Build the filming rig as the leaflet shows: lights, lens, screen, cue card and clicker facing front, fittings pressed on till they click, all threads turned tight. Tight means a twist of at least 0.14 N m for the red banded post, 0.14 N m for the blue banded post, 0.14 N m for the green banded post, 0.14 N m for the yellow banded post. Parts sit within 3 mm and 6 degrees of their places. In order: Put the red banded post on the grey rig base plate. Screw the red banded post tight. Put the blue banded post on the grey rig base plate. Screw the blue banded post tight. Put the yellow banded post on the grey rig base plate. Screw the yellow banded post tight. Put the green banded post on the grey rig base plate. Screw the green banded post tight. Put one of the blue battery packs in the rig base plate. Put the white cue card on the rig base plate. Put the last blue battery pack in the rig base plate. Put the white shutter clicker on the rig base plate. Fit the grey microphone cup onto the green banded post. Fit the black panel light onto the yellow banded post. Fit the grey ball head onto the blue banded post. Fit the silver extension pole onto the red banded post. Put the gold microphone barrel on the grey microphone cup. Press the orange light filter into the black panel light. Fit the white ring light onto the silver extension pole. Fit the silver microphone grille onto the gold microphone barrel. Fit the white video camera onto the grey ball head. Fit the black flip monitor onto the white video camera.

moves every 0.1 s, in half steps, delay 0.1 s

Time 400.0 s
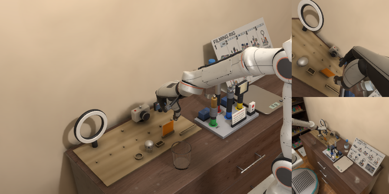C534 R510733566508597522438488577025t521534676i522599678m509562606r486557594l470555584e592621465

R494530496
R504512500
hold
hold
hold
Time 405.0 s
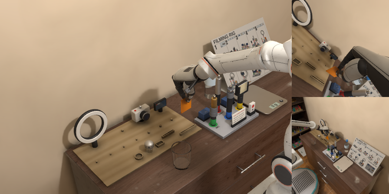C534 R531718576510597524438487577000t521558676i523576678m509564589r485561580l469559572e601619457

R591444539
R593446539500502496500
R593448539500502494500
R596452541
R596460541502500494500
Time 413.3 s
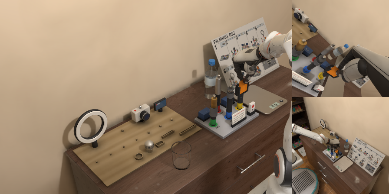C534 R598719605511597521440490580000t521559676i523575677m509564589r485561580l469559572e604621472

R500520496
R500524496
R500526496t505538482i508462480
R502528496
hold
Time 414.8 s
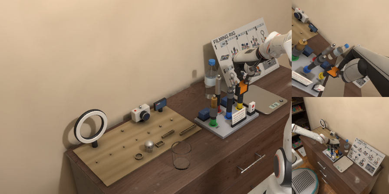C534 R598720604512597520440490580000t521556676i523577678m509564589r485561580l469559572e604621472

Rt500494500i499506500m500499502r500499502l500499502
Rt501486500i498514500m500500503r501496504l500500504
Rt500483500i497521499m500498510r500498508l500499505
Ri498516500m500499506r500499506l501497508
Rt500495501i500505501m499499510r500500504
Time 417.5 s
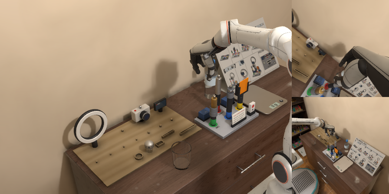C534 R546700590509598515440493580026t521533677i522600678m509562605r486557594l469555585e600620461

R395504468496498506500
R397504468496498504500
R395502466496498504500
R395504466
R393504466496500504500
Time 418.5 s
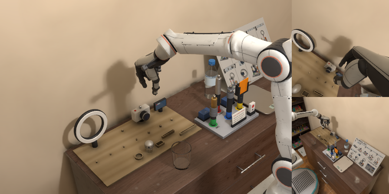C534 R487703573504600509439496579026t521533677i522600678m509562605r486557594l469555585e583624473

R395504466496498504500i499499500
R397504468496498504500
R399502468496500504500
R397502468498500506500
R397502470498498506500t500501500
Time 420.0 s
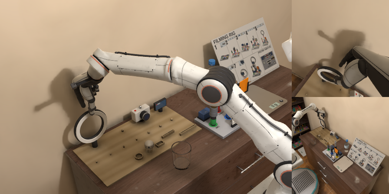C534 R425710555499600502438497579025t521534677i521599678m509562605r486557594l469555585e543648484

hold
hold
R506496500
R506496502
hold
R504496500
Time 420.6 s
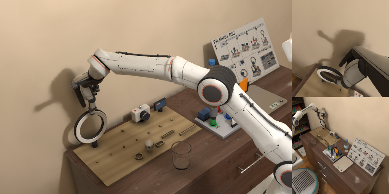C534 R426710556499600502438497579025t521534677i521599678m509562605r486557594l469555585e544648484

hold
hold
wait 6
R504504500t500506500i500494500
R504512500500498502500
R504522500t500506500i500494500
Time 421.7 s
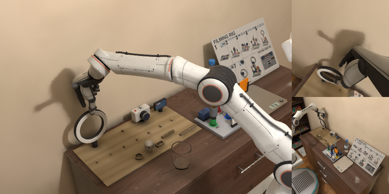C534 R426710556499600502438497579023t521535677i521598678m509561605r486557594l469555585e544648484

R504526500t501511497i502488497m500500499r500500499l501501498
R504522498t500501500i500498500m500500501r500500501l501500500
R502514500r500500501
R502506500r500500501
Rt500498500
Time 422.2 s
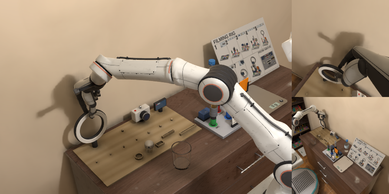C534 R426716556498600502437497578012t521543676i522591678m509561606r486557594l470555585e544647484

hold
R504496500t500504500i500496500
Rt500505500i500494500
Rt500505500i500493500
Rt500505500i501493500
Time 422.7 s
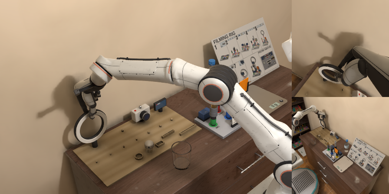C534 R426717556498600502437497578008t521545677i522588679m509561606r486557594l470555585e544647484

Rt500504500i501493500
Rt500504500i501495500
Rt501517494i503481493m500500497r500500498l500501498
Rt504535485i507465483m500499495r500500496l501500496
Rt506549475i510452472r500500496l501500496
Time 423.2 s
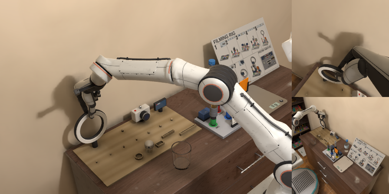C534 R426717556498600502438497578002t521548677i523581679m509562604r486557593l470556584e544647484

Ri510454474m500500495r500500496l501501496
Ri510453474m500500495r500500496l501501496
Rt507548477r500500496
Rm500500496r500501496l500501497
R504494500i510452473m500500496r500501496l500501497
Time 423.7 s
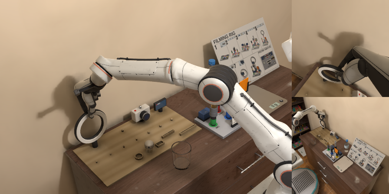C534 R426717556498600503438497578000t521550676i523581678m509561597r486557586l471556578e544647484

R502484500
R504470500m500500496r499501496l500501497
R514452503
R529438508m500501497r499501497l500501498
R556434520m500502498r500502498l500501499
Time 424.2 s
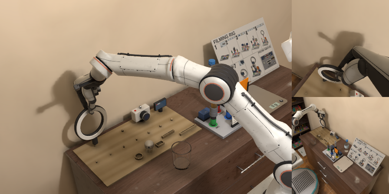C534 R428710556498600503437497578000t521550676i523581678m509562592r486558581l469558573e545646483

R580440528
R595448533
R597456532
R597462532
R597462534
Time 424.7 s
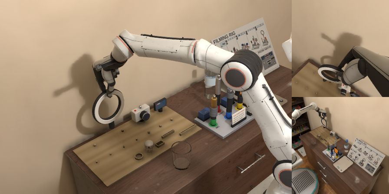C534 R449697564497600503437496578001t521550676i523581678m509564590r486560580l469559573e560635481

R597462534
R599462534
R599462532500500498500
R599462534
R597462534
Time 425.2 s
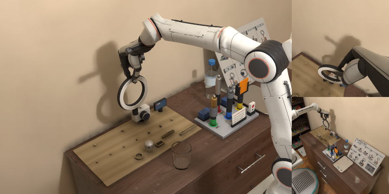C534 R476687573497600503437496578001t521550676i523581678m509564590r486560580l469559573e577626477

R597464534
R599462534
R599462532
R597462532
R597462532
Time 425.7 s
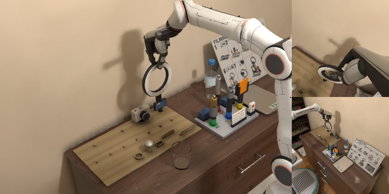C534 R502677582497600503437496578001t521550676i523581678m509564590r486560580l469559573e588623473

R597462534
R597462534
R597462532
R599462532
R597464532
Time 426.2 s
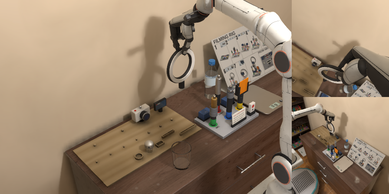C534 R528668591497600503437496578001t521550676i523581678m509564590r486560580l469559573e594621472

R595464533
R595464533
R597464534
R597470534t508547477m500500499r499501499
R593480531
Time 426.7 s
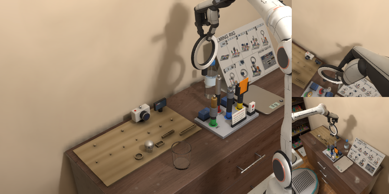C534 R554658600497600503437496578001t521550676i523581678m509564590r486560580l469559573e598622476

R576500524
R551518516
R525526508
R508522501
R500512498
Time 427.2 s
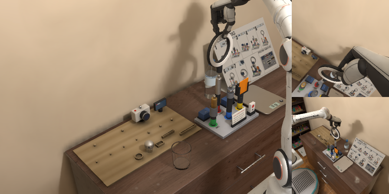C534 R569661605497600502437496578001t521550676i523581678m509564589r485561579l469559572e601623480

hold
hold
hold
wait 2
R500498496
hold
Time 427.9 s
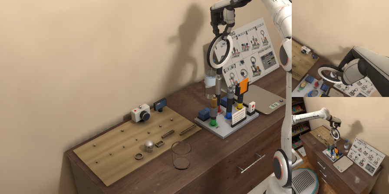C534 R569662605498600503437497578001t521550676i523581678m509564589r485561579l469559572e601623480

R500498496
hold
hold
R500498498
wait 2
R502500498500502500500
R502502498500504500500
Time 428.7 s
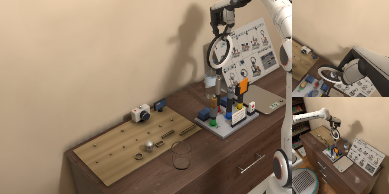C534 R569663605498600503438497578001t521550676i523581678m509564589r485561579l469559572e601623480

R500504498502506500500
R500504498
R500504498502504500500t509548477r500501500
R502504498
R502506498
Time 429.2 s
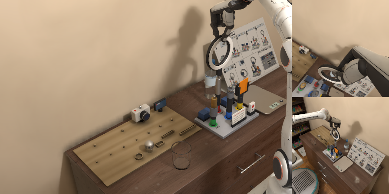C534 R569665605498600503441496581001t522550676i523581678m509564589r486561579l469559573e601622478

R502504498
R500504498
R500502498
hold
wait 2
R502508498
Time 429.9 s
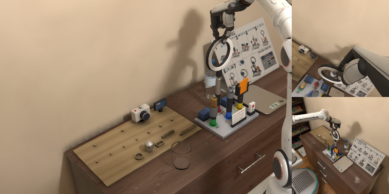C534 R569666605498600504441496581001t522550676i523581678m509564589r486561579l469559573e601622477

R502516498
R500524498
R500530498
R500536498498500500500
R502536500t506547477
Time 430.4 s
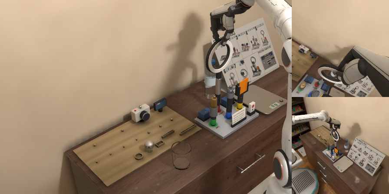C534 R569669604498600505441495581001t522550676i523582678m509564589r486561580l469559573e601622476

R502534500
R500534500
R500534500496500500500
hold
hold
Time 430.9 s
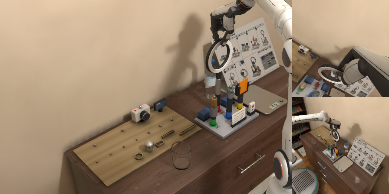C534 R569669604497600505441494581001t521551675i523583678m509564589r486561580l469559573e601622476

R500524502
R500516502
R500506500
R500498500
R500498500
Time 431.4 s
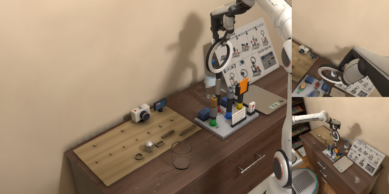C534 R569669605497600504441495581001t521551675i523582678m509564589r486561580l469559573e601622476

R500498498
hold
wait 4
Rt503525491i505473489
Rt500501500i500499500
Rt500499500i499501500
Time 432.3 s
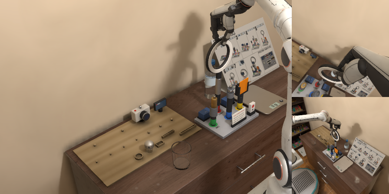C534 R569669605497600503441495581002t522550676i524582678m509564589r486561580l469559573e601622477

Rt499499500i498502500
Rt500499499i499502499
Rt500499499i500502499
Rt500492500i499508499m500499506r500497504l501498503
Rt500490501i499510500r500496505l501497505
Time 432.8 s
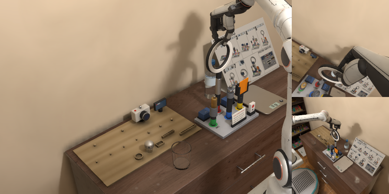C534 R569669605497600503441496581007t521547675i522586678m509564589r486561580l469559573e601622477

Rt500492501m500499511r500499507l501497508
Rr500499505
Rm499501505l500500504
Ri500499500m499500503r500500503l501500503
Rm499500503r500500503
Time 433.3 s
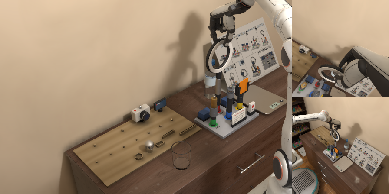C534 R569669605497600503441496581020t521538676i522596678m509562601r486557588l469556581e601622477

Rm500500503r500500503l501500502
Rm500500503r500500503l500500502
R502492498r500500503
R502480498
R498468496
R494462494
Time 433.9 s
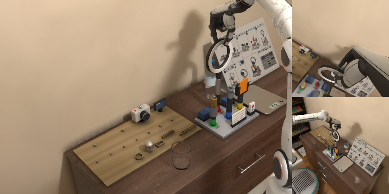C534 R569667605497600503441496581020t521537676i522596678m509562605r486557593l469556585e601622477

R480468481498496500500
R459488465498490502500
R438508451496486502500
R425520440494484502500
R421528436494484504500t501494500i500506500
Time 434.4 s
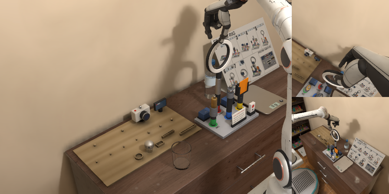C534 R560662598496600501436496577020t521537676i522596678m509562605r486557594l469556585e600622475

R421534436494484504500t501493500i500507500
R421538438494484504500
R423542440494484504500
R425548440494484504500t500499500
R427554442494484504500
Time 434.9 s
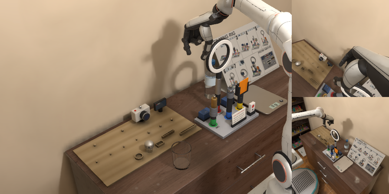C534 R538672582494600496426498567030t522531676i522602678m509562605r486557594l469556585e599620467

R431556445494486504500
R431562445494486504500
R434566447496486502500
R438570451496488502500
R440576453494488504500
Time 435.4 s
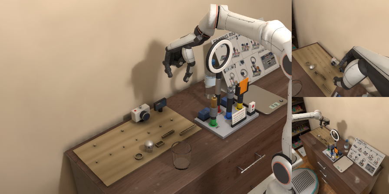C534 R518688566493599490417499556030t522530676i522603678m509562605r486557594l469556585e597620465

R444578456494488504500
R447582458496490502500
R447584458496490502500
R447584458496490504500
R449584460496490504500
